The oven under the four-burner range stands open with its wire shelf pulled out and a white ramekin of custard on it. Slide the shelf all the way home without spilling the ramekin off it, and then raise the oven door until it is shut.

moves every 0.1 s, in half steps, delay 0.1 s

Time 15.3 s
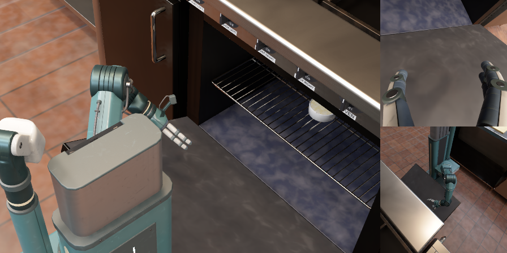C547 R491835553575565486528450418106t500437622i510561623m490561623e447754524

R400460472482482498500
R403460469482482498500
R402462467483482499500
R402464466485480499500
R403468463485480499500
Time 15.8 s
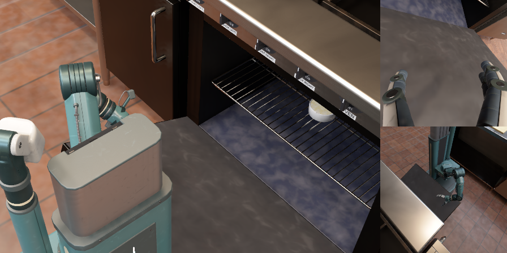C547 R467826546578562490540439432106t500437622i510561623m490561623e430746514

R407472462485480499500
R411476460487478500500
R414482459487478500500
R419488460485478499500
R423496460485476499500
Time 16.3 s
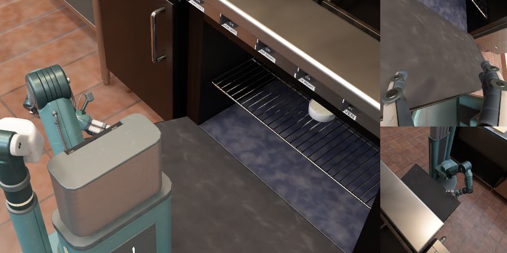C547 R442819536580560499552431450106t500437622i510561623m490561623e416742503

R428506461487478498500
R434516461485478499500
R442530465485478499500
R451544468484478497500
R461556471484480495500
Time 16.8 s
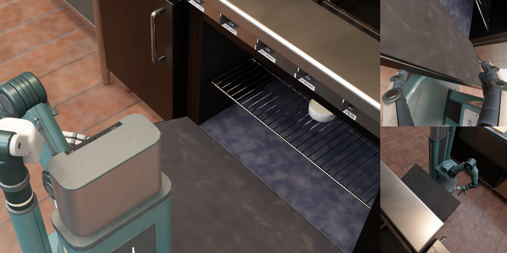C547 R422826525580559509559423476106t500437622i510561623m490561623e401745499

R467564471484480495500
R472568474484480495500
R478572474484480495500
R485574473485480492500e447564499
R489574474487482492500e450570496
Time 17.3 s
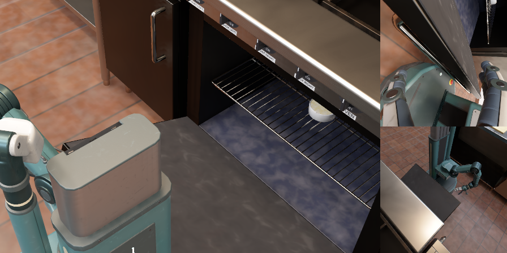C547 R415845517582554516555417499106t500437622i510561623m490561623e384759499

R496572476487482494500e447566493
R498568475487482494500e447564488
R502562476489484493500e461564486
R506554479491484492500e468558481
R506536485494490496500
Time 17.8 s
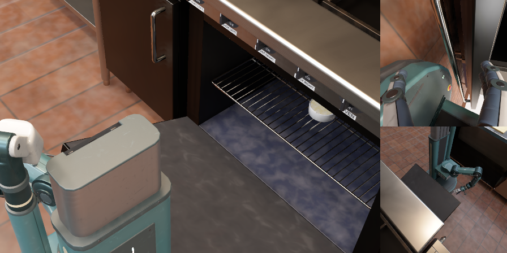C547 R414863511583550524547413516106t500437622i510561623m490561623e371777496

hold
hold
hold
R527510518498500501500t500502500i500498500m500498500
R553522537497498503500t500511500i500489500m500489500
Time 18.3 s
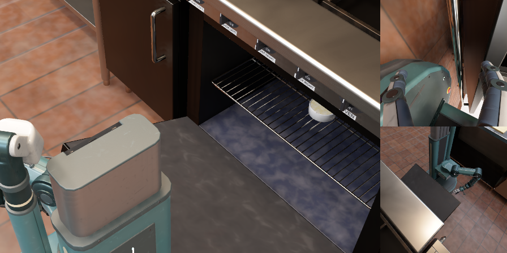C547 R415865511583549525546413518106t500437622i510561623m490561623e371780497

R561526545t500512500i500488500m500488500
R557524544t500511500i500488500m500488500
R552518542t500508500i500489500m500489500
R544512536t500506500i500488500m500488500
R536496530t500506500i500488500m500488500
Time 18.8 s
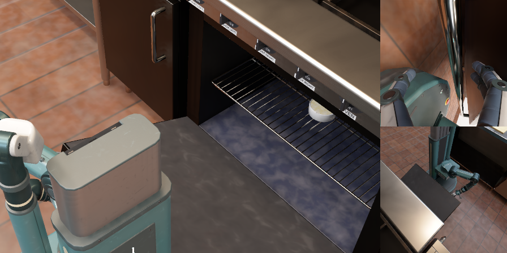C547 R430871523583551525547414519079t500452623i510545623m490545623e382785511

R529478524500498500500t500506500i500489500m500489500
R527458518t500507500m500495500
R525442517499498503500t500508500m500497500
R528428520499498503500t500509500
R531418523499498503500t500501499i500501499m500497499
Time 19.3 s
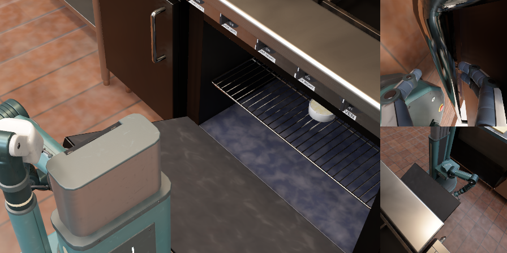C547 R437862528582550526546414520053t500462623i510527624m490532623e390774514

R537408528497498503500t500508499i500496498m500492498
R542402532497496503500t500503500i500507500m500501500
R546400535i500512500m500505500
R549402538498496501500i500516500m500508501
R551404540i500516499m500507500
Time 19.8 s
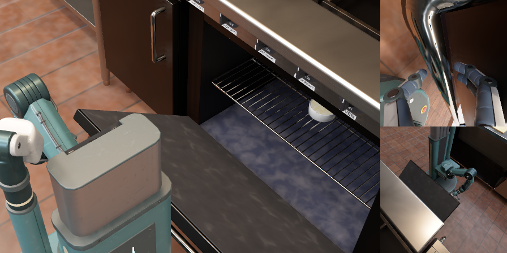C547 R447838537581552528547415523044t500467622i510523623m490529623e411750511

R554408541500496500500i500516499m500504500
R557412544501496502500i500515499m500501500
R561416549501496502500i500513499m500499500e588464460
R564420552500496500500i500515499m500499500
R567424554498496501500i500516499
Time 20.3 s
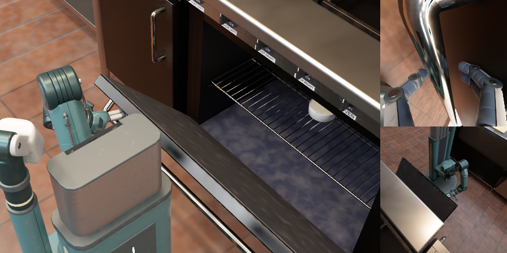C547 R462816549579554530547416526048t500467622i510527623m490532623e434738501

R568428557i500517499
R570432559500496500500i500517499
R574438562501494502500i500517499
R576442563
R576448563500496500500
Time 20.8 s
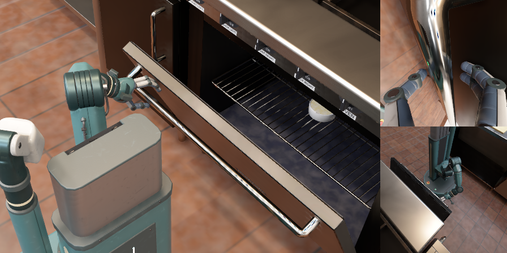C547 R481799565577555532547417529051t500467622i510534623m490532623e446737499

R576454563500494500500i500510500
R574462562500494500500i500508500
R570468559
R564474552500496500500i500504501
R558480548i500501501
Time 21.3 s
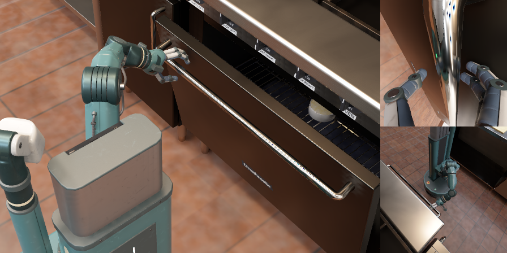C547 R501788582576556534546417532055t500467622i510541623m490532623e455742508

R551484544503496501500i500494501
R544488538503496501500i500490500
R538490532500496500500i500491500
R534492526
R524492521i500497500
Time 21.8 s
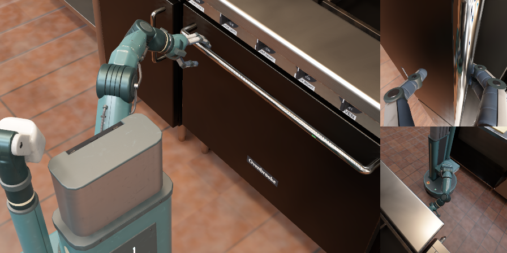C547 R514785593574557535547418534052t500467622i510534623m490533623e461749517

R521496518502498499500
R518498515
R514498510
R510498505
Ri500507501
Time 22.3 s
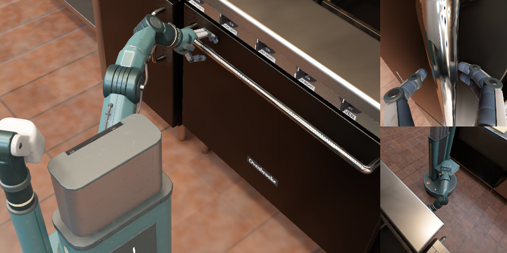C547 R518784597574556537546418533046t500467622i510526622m490530623e463752520

R505502503i500509502m500502501
Ri500511502m500503501
Ri500512502m500504501
R500502500t500498500i500517502m500507501
R482494491t500489500i500528500m500518500
R461484479t500481500i500540497m500529498
R440478467t500475500i500543493m500528498
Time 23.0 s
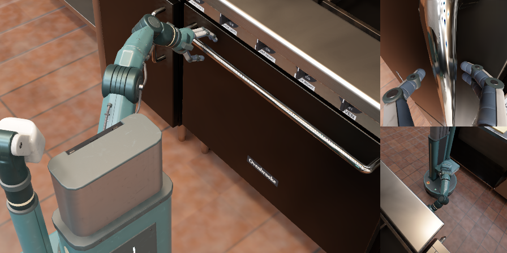C547 R513782594574556537546418533082t500454623i510553623m490549623e461749517

R425478460499500503500t500479499i500528494m500520499
R420486457497500503500t500487499i500506500m500509500
R416494457496500506500t500494499i500494504e468474462
R416498459496502506500i500491505
R425498460497502505500
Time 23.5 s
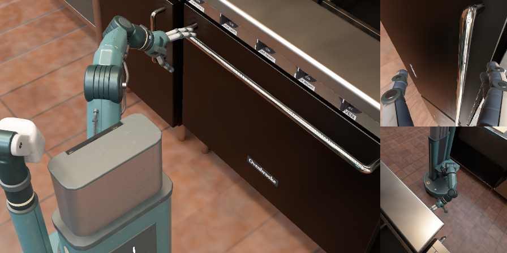C547 R493780584572559536548420535106t500437622i510566622m490563623e451741507

R451498474
R484498491499500503500
R497500499
hold
hold
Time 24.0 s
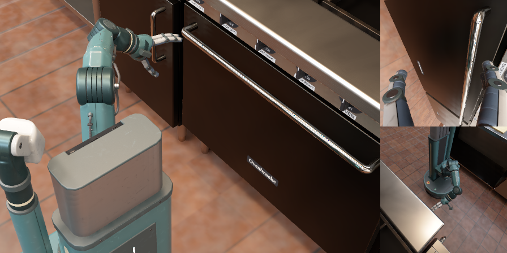C547 R487780581571561535550421536106t500437622i510563623m490563623e449739504

hold
hold
R499496496
hold
R499498498
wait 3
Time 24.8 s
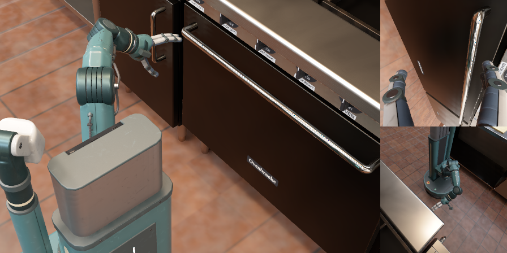C547 R487780581571561535550421536106t500437622i510563623m490563623e449739504

hold
hold
hold
hold
hold
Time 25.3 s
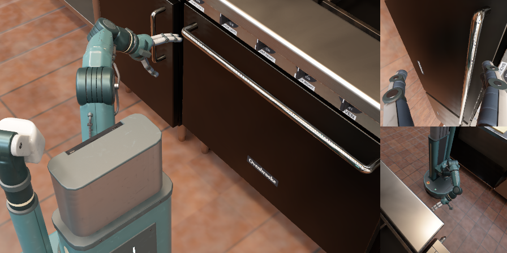C547 R487780581571561535550421536106t500437622i510563623m490563623e449739504

done
